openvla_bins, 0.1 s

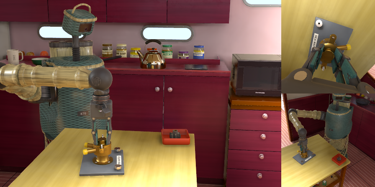R -146 171 1384, 0 97 24, -100 1 -6, 34. Base. Camera 610, 0 -97 -24

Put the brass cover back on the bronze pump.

128 128 128 128 128 128 105 128 128 128
